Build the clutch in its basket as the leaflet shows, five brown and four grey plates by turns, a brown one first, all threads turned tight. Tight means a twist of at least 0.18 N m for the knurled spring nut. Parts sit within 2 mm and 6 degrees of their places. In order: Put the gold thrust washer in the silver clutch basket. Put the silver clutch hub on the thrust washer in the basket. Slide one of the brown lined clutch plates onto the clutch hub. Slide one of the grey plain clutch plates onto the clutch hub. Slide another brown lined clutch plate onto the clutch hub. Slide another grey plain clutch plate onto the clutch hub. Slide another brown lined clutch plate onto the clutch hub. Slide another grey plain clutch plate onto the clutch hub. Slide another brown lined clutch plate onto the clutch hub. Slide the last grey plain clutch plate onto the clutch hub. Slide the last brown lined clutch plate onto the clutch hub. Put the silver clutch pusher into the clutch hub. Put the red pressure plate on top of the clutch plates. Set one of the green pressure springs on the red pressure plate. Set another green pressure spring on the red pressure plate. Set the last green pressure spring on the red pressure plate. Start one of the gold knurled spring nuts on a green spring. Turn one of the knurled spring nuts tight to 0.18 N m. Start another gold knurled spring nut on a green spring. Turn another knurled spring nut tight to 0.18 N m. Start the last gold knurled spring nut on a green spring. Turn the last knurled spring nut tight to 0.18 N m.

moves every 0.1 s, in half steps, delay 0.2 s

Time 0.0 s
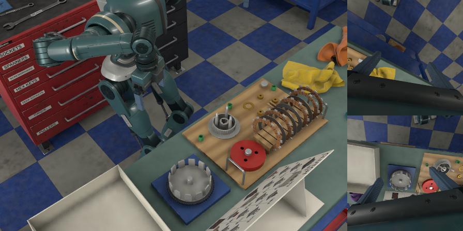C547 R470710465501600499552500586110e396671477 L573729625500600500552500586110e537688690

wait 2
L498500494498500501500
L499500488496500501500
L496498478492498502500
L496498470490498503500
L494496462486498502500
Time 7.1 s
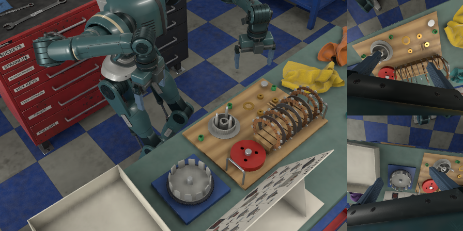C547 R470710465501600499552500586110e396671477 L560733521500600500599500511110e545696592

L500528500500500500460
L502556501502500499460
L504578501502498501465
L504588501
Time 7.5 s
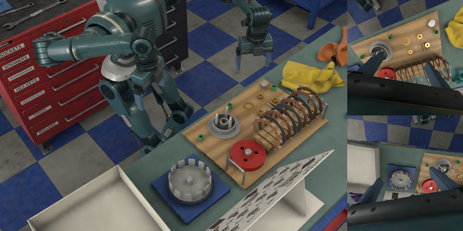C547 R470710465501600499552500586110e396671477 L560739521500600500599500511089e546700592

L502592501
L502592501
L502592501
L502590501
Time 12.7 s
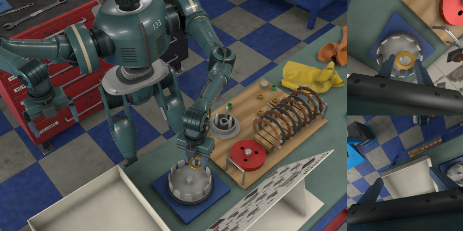C547 R394711437501600499591500542110e341671487 L499759428501600501589500454047e526710498

hold
hold
hold
hold
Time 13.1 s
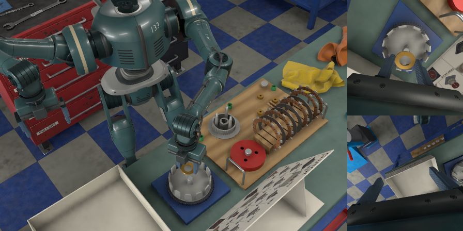C547 R393710437500600499591500541110e340671488 L497759427500600501588500453047e525710495

hold
hold
L502512499
L502524499
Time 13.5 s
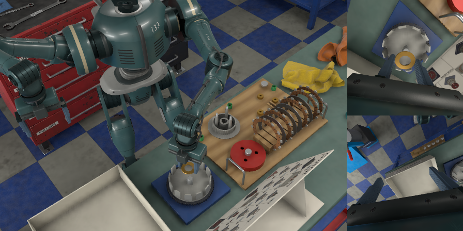C547 R393710437500600499591500541110e340671488 L497759427500600501588500453047e525710495

L502532499
L502530501500498500500
L502530501
L502530499
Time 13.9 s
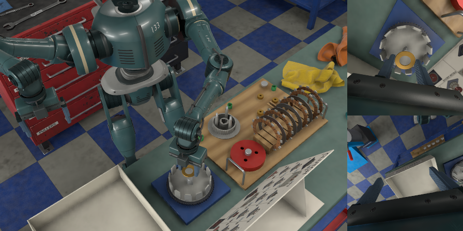C547 R393710437500600499591500541110e340671488 L498765427500600501589500454047e525713496

L502530499
L500530500
L500532500
L500534500
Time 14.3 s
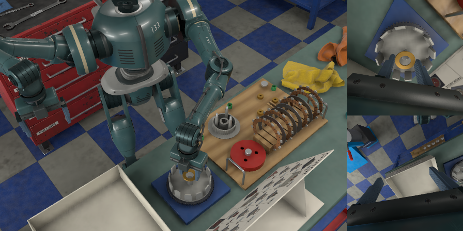C547 R393710437500600499591500541110e340671488 L498771427501600501589500454047e525717496

L500540500
L500542500
L500528500
hold
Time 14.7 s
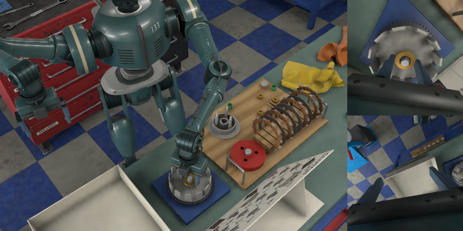C547 R393710437500600499591500541110e340671488 L498780427501600501589500454047e524721496

hold
L500500500500498500511
hold
hold
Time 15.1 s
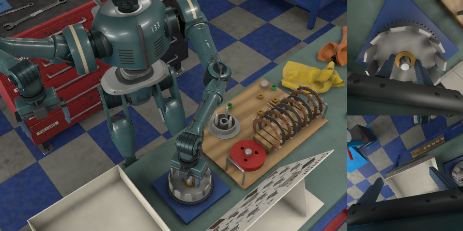C547 R393710437500600499591500541110e340671488 L498781427501600501589500455056e524722496

hold
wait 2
L504466505500502500500
L509432516500506500540e535466505
L524422541500514500540e570462522
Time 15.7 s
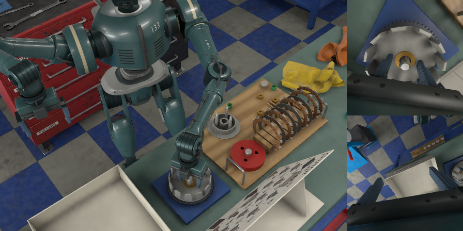C547 R393710437500600499591500541110e340671488 L498779427501600501589500454058e525721497

L535434567500522500540e594476539
L546450585501526502540
L551462594502530501533
L552472598502532499500
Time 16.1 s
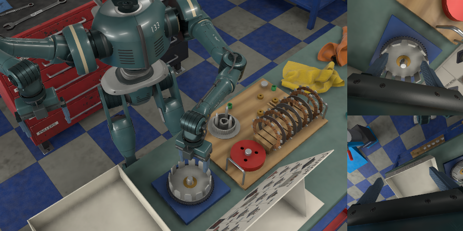C547 R393710437500600499591500541110e340671488 L505764440500600500582499442087e543715504

L550478600502532499500
L552484600502532501500
L552490600502532501500
L553498602502532501500e566496588
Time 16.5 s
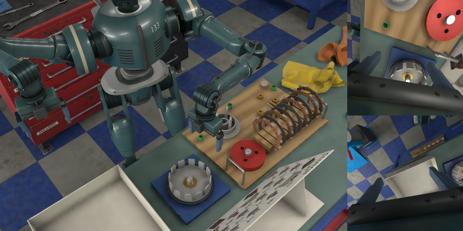C547 R393710437500600499591500541110e340671488 L517758463500600500564499423110e561715519

L553504602502532499500
L553508602502532499500
L552514598502532501500
L543524580502526501500
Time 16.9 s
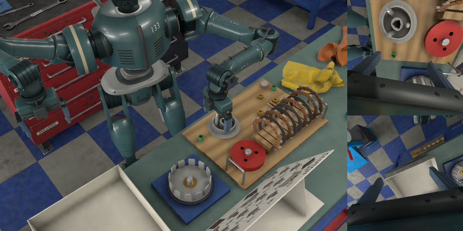C547 R393710437500600499591500541110e340671488 L526759482501600500547500412110e574715538

L530532556502518499500
L516524529502510499500
hold
hold
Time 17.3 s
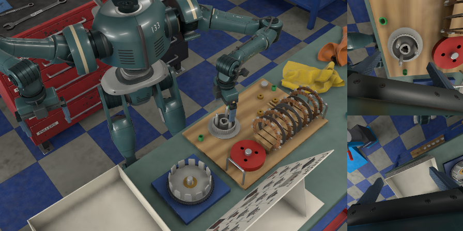C547 R393710437500600499591500541110e340671488 L533764495500600501533500406110e578716553

L500500500
L500504500
L499526498498500501500
L499550496
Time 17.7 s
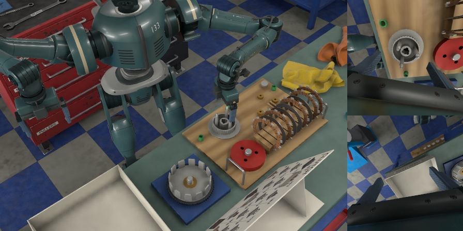C547 R393710437500600499591500541110e340671488 L533764495500600501533501406110e578716553

L499564498
L500570500
L500566500
L500554500
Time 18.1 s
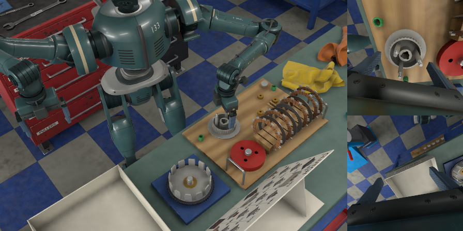C547 R393710437500600499591500541110e340671488 L533776494500600500533500406110e578721554

L500530500
L500510500
hold
L500500500500500500460
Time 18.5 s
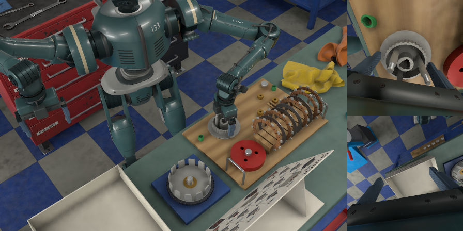C547 R393710437500600499591500541110e340671488 L533784495500600500533500406110e577724554

L500500500500500500460
L500500500500500500460
L500500500500500500460
L500500500500500500490
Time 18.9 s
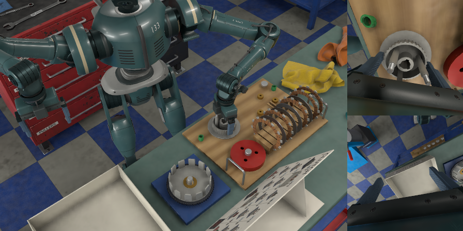C547 R393710437500600499591500541110e340671488 L533784494500600500533500406093e577724554

L500500500500500500490
L500500500500500500490
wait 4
L496470493500498500500
L491440482500492500500e500474477
L478426456500482500500
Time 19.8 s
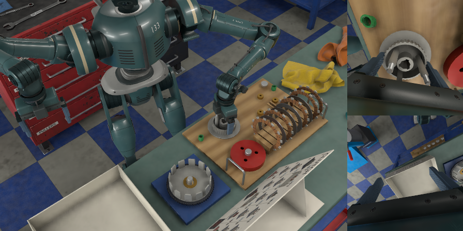C547 R393710437500600499591500541110e340671488 L533780494500600500534500406093e577724554

L466430437500472500500
L460436424500468500500
L458442422500466500500
L457448420500466500500
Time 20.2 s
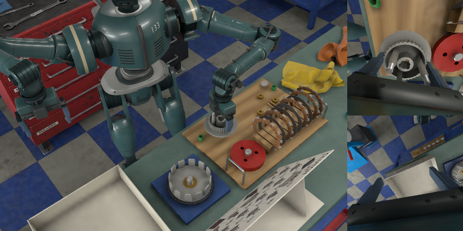C547 R393710437500600499591500540110e340671488 L527768482500600501550501413093e574719540

L457454418498466499500
L457464418498466499500
L457474418498464501500
L457484420500464500500
